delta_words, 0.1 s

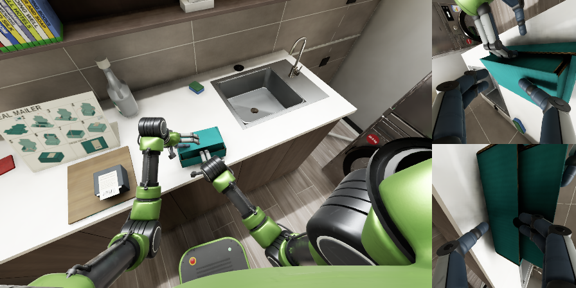R -52 774 415, -25 58 78, -17 -82 55, 52, tips 0 -36 145, 12 34 146, -12 34 146. L -109 680 451, 69 66 29, -71 70 8, 51, tips 0 34 145, 12 -34 147, -12 -34 146. Base. Camera 1742, 0 84 55, 100 0 0

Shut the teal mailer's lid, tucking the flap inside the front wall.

R right 8 up 7 near 13 open 2t500500500i500502501m500502500 L down 4 near 1 tipaway 0 open 4t500503500i500500500m500500500 B500500500
